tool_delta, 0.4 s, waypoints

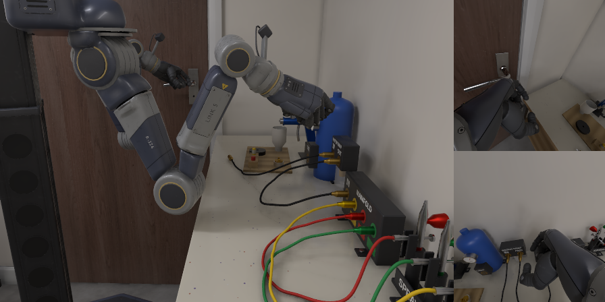R 179 157 769, 28 71 65, 92 0 -39, 16, tips 17 25 106, 17 69 107, 6 43 74, -10 40 66, -21 40 59. L -145 158 1326, 67 70 -23, -33 0 -94, 17, tips 17 -24 106, 17 -69 108, 7 -43 74, -10 -40 67, -21 -39 60. Base. Camera 1179, 0 29 96, 100 0 0

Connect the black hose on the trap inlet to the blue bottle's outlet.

R496503499500501500501t500500500i500500500m500500499r500500499l500500500 L503503501500500500501t500500500m500500500r500500500l500500500 B500498498
